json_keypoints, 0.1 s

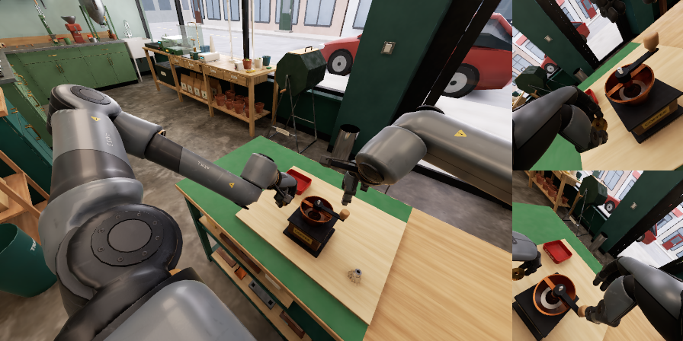R 534 97 1089, 0 -1 -100, 97 24 0, 41, tips 17 18 123, 26 76 125, 6 76 125, -13 40 67. L 488 257 972, 1 0 -100, -100 4 -1, 21, tips 17 -28 123, 25 -67 124, 6 -65 123, -13 -42 57. Camera 114 56 1469, 57 49 -66, 66 -75 0
{"right": {"points": [534.7, 98.6, 1208.6, 504.8, 90.1, 1088.8, 564.0, 104.7, 1088.5], "thumb": [16.9, 18.1, 123.4], "index": [26.1, 75.5, 124.6], "middle": [5.6, 75.7, 124.6], "ring": [-13.1, 40.2, 67.2]}, "left": {"points": [487.6, 257.8, 1092.1, 467.8, 258.4, 972.0, 508.9, 256.6, 972.2], "thumb": [16.9, -28.0, 123.1], "index": [25.3, -66.5, 123.8], "middle": [5.6, -64.7, 123.4], "ring": [-13.5, -42.2, 57.0]}}

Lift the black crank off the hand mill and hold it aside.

{"right": {"points": [527.1, 139.8, 1194.4, 496.7, 132.5, 1074.6, 556.8, 144.6, 1074.3], "thumb": [17.1, 17.7, 123.3], "index": [25.9, 75.4, 124.4], "middle": [5.6, 75.9, 124.6], "ring": [-13.1, 41.0, 66.8]}, "left": {"points": [481.2, 274.8, 1057.9, 468.9, 276.9, 937.8, 494.7, 271.9, 938.0], "thumb": [18.5, -47.7, 117.0], "index": [24.4, -57.9, 121.7], "middle": [5.6, -56.6, 120.3], "ring": [-13.3, -41.9, 57.2]}}
